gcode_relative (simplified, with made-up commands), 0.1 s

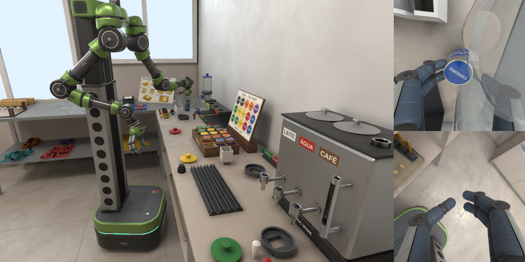R 174 -303 823, 14 -61 -78, -50 -72 48, 12, tips 0 -15 146, 12 14 147, -12 14 147. L 383 746 853, 0 0 -100, -26 97 0, 40, tips 0 28 145, 12 -29 146, -12 -29 146. Base. Camera 532 -1450 1358, -2 94 -34, 100 2 0

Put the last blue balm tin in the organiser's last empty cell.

T1 G91 G1 X0.0 Y0.0 Z0.0 A0.0 B0.0 C0.0 S11.9
T2 G91 G1 X0.1 Y-1.0 Z10.0 A0.0 B0.0 C0.0 S25.1
